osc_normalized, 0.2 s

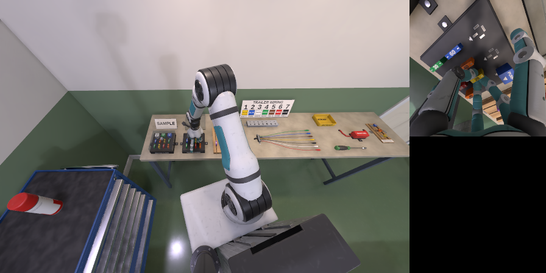R 554 40 905, 0 0 -100, -32 -95 0, 6, tips 0 -12 146, 91 -29 144, 6 8 147, -7 8 146, -89 -29 145. Base. Camera 11 163 1723, 55 -19 -81, -33 -94 0

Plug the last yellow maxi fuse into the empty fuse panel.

[0.000, -0.002, 0.031, 0.000, 0.000, 0.000, 0.93, 0.000, 0.000, 0.000, 0.000, 0.000, 0.000, 0.001, 0.006, 0.001, -0.004, 0.009, -0.001, 0.000, 0.000, 0.000, 0.000, 0.000, 0.000]
